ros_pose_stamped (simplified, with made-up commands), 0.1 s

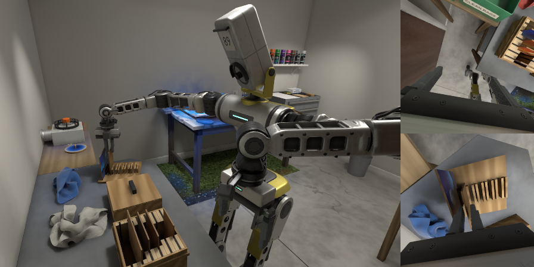R 423 -589 139, 0 0 -100, -88 48 0, 15. L 400 280 280, 0 0 -100, 0 -100 0, 110. Base. Camera 737 530 650, -59 -72 -35, -78 62 4
right_pose: {position: {x: 0.4227, y: -0.5888, z: 0.1392}, orientation: {x: 0.511, y: -0.860, z: -0.001, w: 0.000}}
right_gripper: {position: 0.0154}
left_pose: {position: {x: 0.3997, y: 0.2800, z: 0.2805}, orientation: {x: 1.000, y: 0.000, z: 0.000, w: 0.000}}
left_gripper: {position: 0.1100}
base: {forward: 0.0000, left: 0.0000, turn_left: 0.000}

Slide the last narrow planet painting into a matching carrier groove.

right_pose: {position: {x: 0.4225, y: -0.5889, z: 0.1230}, orientation: {x: 0.511, y: -0.859, z: 0.000, w: 0.000}}
left_pose: {position: {x: 0.3996, y: 0.2798, z: 0.2807}, orientation: {x: 1.000, y: 0.000, z: 0.000, w: 0.000}}
base: {forward: 0.0001, left: 0.0000, turn_left: 0.000}
